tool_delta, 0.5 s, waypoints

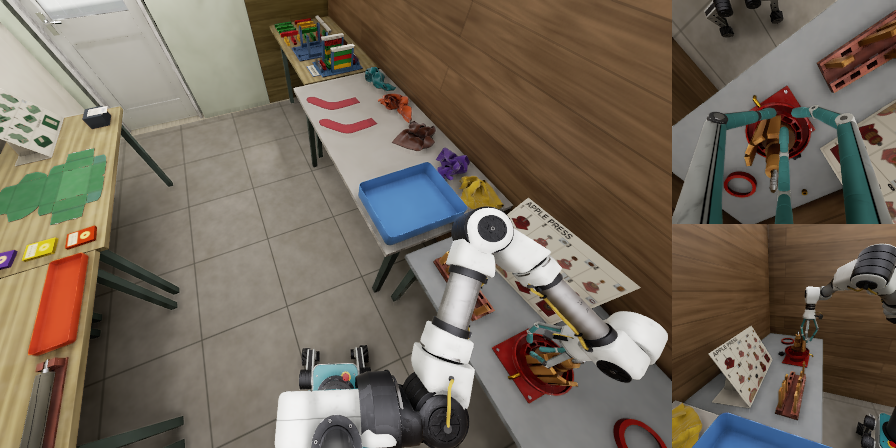R 620 846 63, 0 100 0, 66 0 75, 28, tips 0 -21 199, 17 10 200, -17 10 200. Base. Camera 1048, 0 85 52, 100 1 0

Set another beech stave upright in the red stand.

R630563566500500553501t500500500i500500500m500501500 B500500500
